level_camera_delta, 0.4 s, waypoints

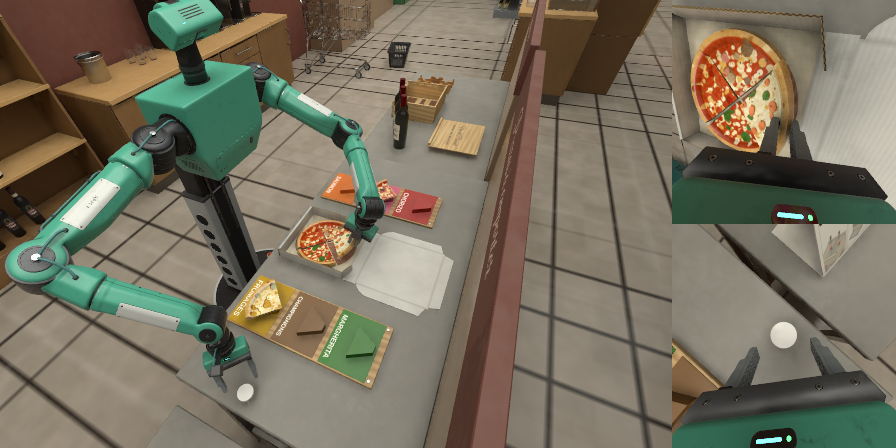R -315 918 319, 16 94 -31, -90 1 -43, 76. L 17 920 810, -29 95 15, 85 32 -42, 16. Base. Camera 984, -4 71 70, 100 5 0

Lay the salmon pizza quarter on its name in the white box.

R500500500 L502531498500499500497 B500500500
